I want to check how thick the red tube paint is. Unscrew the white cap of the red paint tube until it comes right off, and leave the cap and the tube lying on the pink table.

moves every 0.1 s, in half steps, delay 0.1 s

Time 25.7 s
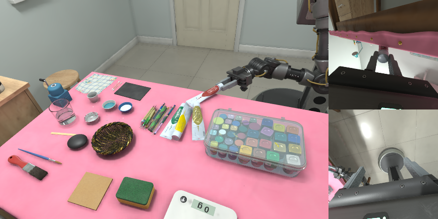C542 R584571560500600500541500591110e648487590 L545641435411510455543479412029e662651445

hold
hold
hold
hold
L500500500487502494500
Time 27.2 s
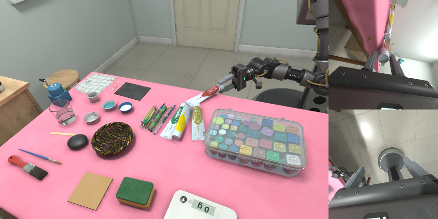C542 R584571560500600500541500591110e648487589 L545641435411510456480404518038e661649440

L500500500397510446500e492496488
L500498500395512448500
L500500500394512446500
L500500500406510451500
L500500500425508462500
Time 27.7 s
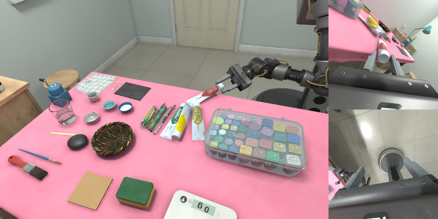C542 R584571560500600500541500591110e648487590 L545642435411510455454469583038e659648437

L500500500451506475500
L500500500476502488500
hold
hold
L500500500500500500462
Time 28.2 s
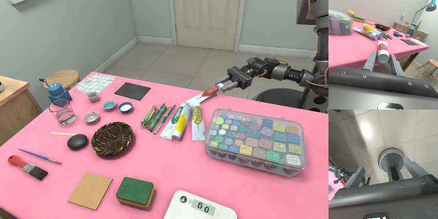C542 R584571560500600500541500591110e648487590 L545641435411510455454493589038e659648437

hold
hold
hold
hold
hold
L502498501512500505500
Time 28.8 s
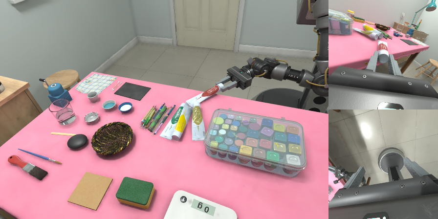C542 R584571560500600500541500591110e648487590 L545642435411510455454493589029e659648437

L502498501531498515500
L500500500557494529500
L500500500582490542500e502504507
L500500500597488549500
L502500501605488552500
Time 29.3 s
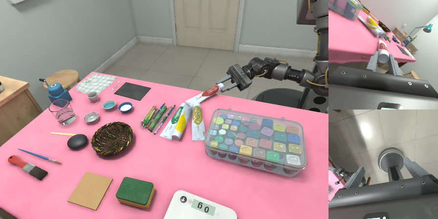C542 R584571560500600500541500591110e648487589 L545641435411510455459439567029e659649438

L502500501605488552500
L502500501606488554500e505502507
L500500503606488554500
L499500502605490552500
L500500500602490553500
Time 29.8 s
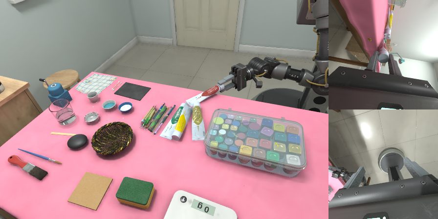C542 R584571560500600500541500591110e648487589 L545641436411510455496401485029e661650442

L501500498605488552500
L502500501606488554500e505504512
L502500501606488554500
L502500501594490549500
L500498500576490539500
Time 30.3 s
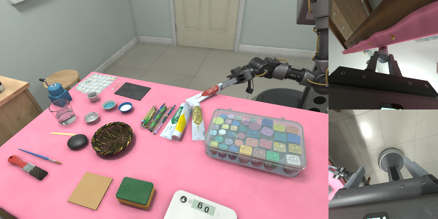C542 R584571560500600500541500591110e648487590 L545642436411511455536456418029e663651444

L500498500549494525500
L500500500524498512500
hold
L500500500500500500500
hold
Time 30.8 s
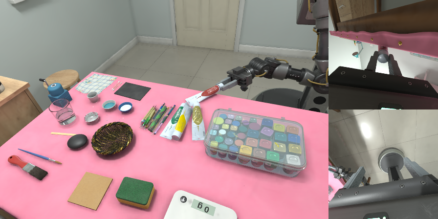C542 R584571560500600500541500591110e648487589 L545642435411510455542479412029e663651445

hold
L500498500500500500510
L500498500500500500509
hold
L502500501
